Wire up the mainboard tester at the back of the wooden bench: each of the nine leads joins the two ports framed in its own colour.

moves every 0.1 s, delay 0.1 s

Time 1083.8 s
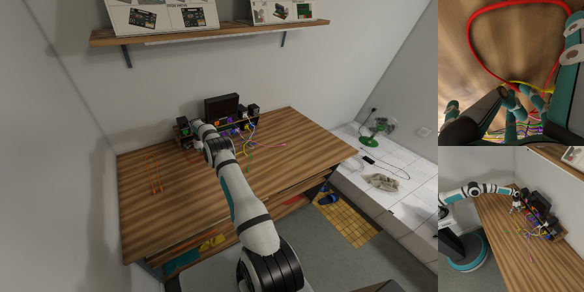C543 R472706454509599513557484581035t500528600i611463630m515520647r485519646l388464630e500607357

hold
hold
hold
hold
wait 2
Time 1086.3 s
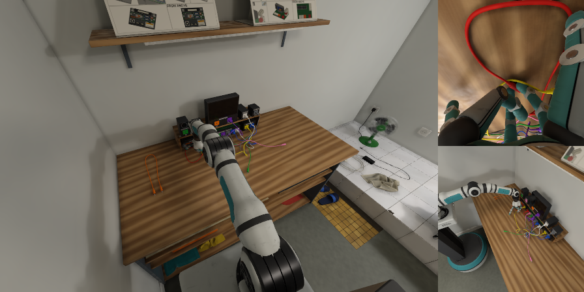C543 R472706454509599513557484581027t500528600i611463630m511514647r488514647l388464630e499606357

Rm489497496r509499497
hold
R501498500
R502497500
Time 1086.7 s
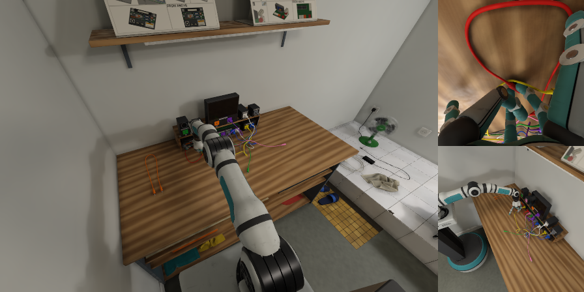C543 R472706454509599513557484581027t500528600i611463630m510515647r488514646l388464630e500606357

R504497500
R505497500
R505497500
R505496501
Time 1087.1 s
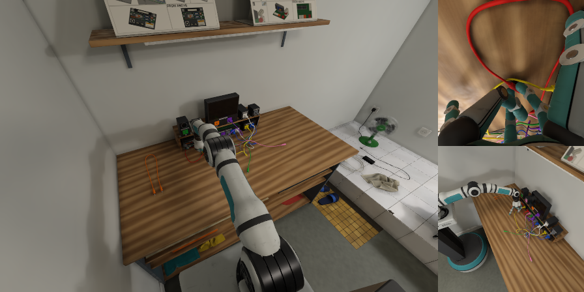C543 R473705454509599513557484581027t500528600i611463630m510514647r488514646l388464630e500606357

R504495501
R503493500
R502491499
R502490499
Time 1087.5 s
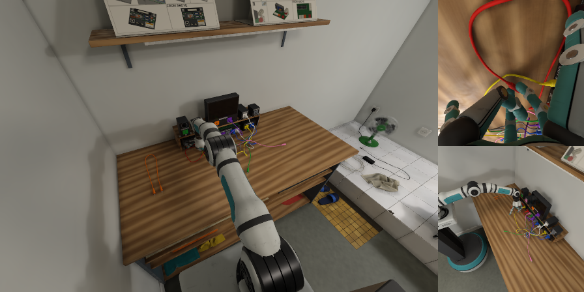C543 R474703455509599513557484581027t500528600i611463630m510514647r488514646l388464630e501605357

R502490499
R501491499
hold
hold
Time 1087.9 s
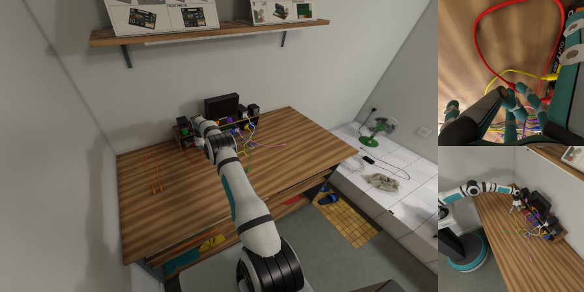C543 R474700455509599513557484581027t500528600i611463630m510514647r488514646l388464630e501602356

hold
Ri496502503m501500499r501501500l504501502
Ri491504508m501500500l510503508
Ri490504507
Ri490503507l510503507
